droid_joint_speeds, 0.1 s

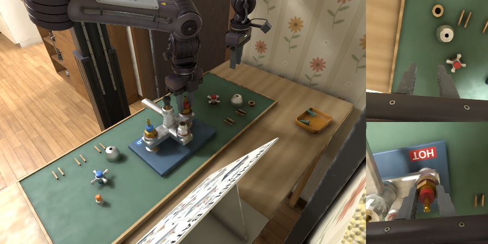R joints 71 -3 -96 65 -77 -15 155, 449 77 111, 0 0 -100, -3 100 0, 29. L joints 94 68 -117 106 -67 -5 -37, 418 342 159, 0 0 -100, 28 -96 0, 32. Torso joints 837. Base. Camera 934 -297 580, -60 45 -66, 62 78 -4

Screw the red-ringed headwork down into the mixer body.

[0.00, 0.01, 0.00, 0.01, 0.00, 0.00, 0.00, 0.60, 0.00, 0.00, 0.00, 0.01, 0.00, 0.00, 0.01, 0.71, 0.000, 0.000, 0.000, 0.00]
